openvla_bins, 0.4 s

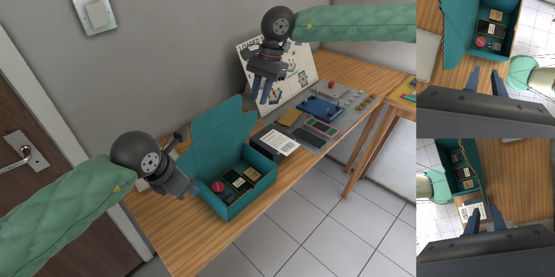R 158 -126 716, -12 84 54, -63 -48 61, 26. L -46 122 584, 41 45 80, 64 49 -60, 26. Base. Camera 639, -9 -73 -68

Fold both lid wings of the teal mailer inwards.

128 128 128 128 128 128 61 77 104 129 119 122 135 61 128 128 128
